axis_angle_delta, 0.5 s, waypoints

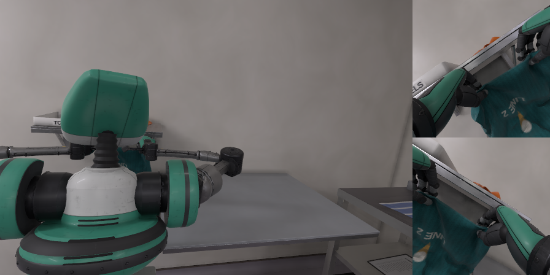R 599 -78 1050, 72 17 -67, 68 2 74, 2, tips 13 43 122, 25 58 126, 4 63 127, -12 57 120, -28 54 109. L 600 77 1052, 72 -22 -66, -64 16 -75, 0, tips 23 -47 122, 15 -61 126, 3 -54 125, -12 -49 122, -28 -52 109. Base. Camera -538 -99 1354, 95 -26 -19, -25 -96 9

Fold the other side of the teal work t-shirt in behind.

right position: -4.2 0.0 3.5; rotation: -0.25 0.97 -0.06 1.2; gripper: 0.0; thumb: 0.6 2.7 -1.4; index: -0.4 -1.9 -0.8; middle: 0.0 -1.4 -0.6; ring: 0.1 -0.1 0.0; little: 0.0 0.0 0.0
left position: -4.3 0.0 3.4; rotation: 0.19 0.98 0.00 1.5; thumb: -0.3 -2.4 -1.4; index: 0.4 2.3 -0.9; middle: 0.1 0.8 -0.4; ring: 0.0 0.0 0.0; little: 0.0 -0.1 0.0
base: 0.0 0.0 0.0
